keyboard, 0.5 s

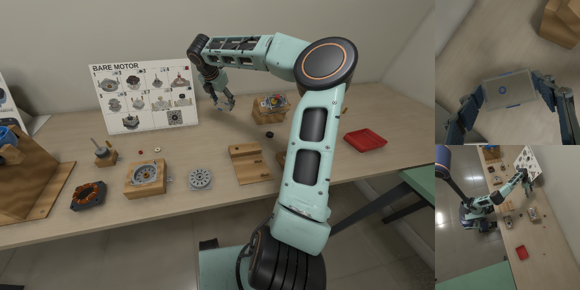R 28 388 665, 28 86 42, 82 0 -57, 83. Base. Camera 503, 0 72 70, 100 0 0

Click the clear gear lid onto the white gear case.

> d13 r32 s60 q20 x10
